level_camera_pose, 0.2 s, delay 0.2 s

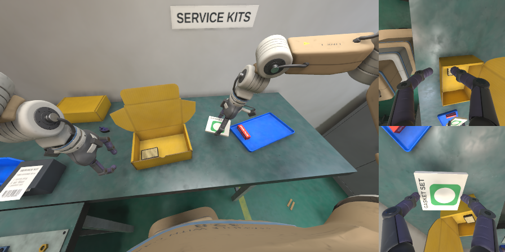R 129 411 374, -24 96 12, -30 4 -95, 84, tips 0 -53 146, 0 47 147. L -255 387 198, 9 98 20, -25 -17 95, 36, tips 0 26 146, 0 -26 146. Base. Head -14 48. Camera 1332, 0 75 67, 100 0 0
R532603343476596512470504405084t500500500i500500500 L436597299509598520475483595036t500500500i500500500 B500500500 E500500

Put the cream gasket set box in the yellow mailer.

R504603332474597502498502400069t500510501i500484499 L436597300509598520475483595036 E501500
